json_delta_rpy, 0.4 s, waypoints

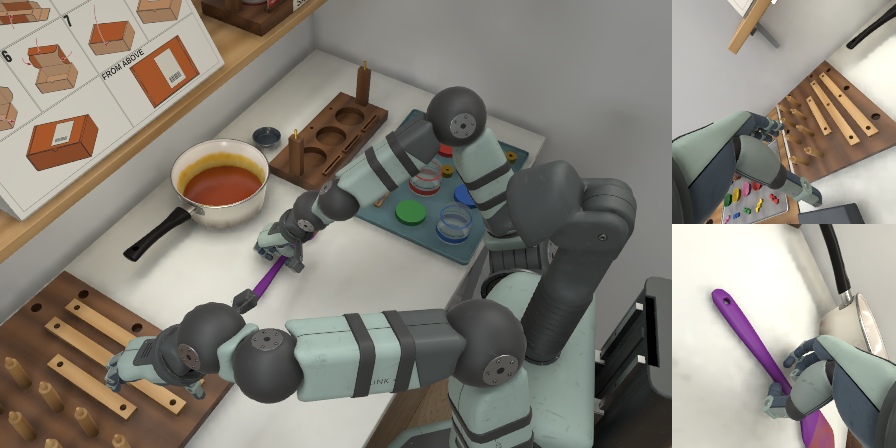R 508 -167 1, -14 -7 -99, 98 -14 -13, 15, tips 14 20 90, 14 59 92, 6 36 62, -9 33 56. L 512 231 250, 0 0 -100, -100 0 0, 81, tips 13 10 103, 18 -89 104, 3 -89 105, -11 -90 102. Base. Camera 225 520 971, 16 -64 -76, -96 -28 3

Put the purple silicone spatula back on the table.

{"right": {"position": {"x": 0.1, "y": 0.1, "z": 14.1}, "rotation": {"roll": 0.0, "pitch": 0.1, "yaw": 0.0}, "thumb": {"thumb_x": 0.6, "thumb_y": -0.2, "thumb_z": -0.4}, "index": {"index_x": -1.0, "index_y": -0.8, "index_z": -0.1}, "middle": {"middle_x": 0.0, "middle_y": 0.0, "middle_z": 0.1}, "ring": {"ring_x": 0.0, "ring_y": 0.0, "ring_z": 0.1}}, "left": {"position": {"x": 0.0, "y": -0.1, "z": 0.0}}, "base": {"forward": -0.1, "left": -0.1, "turn_left": 0.0}}
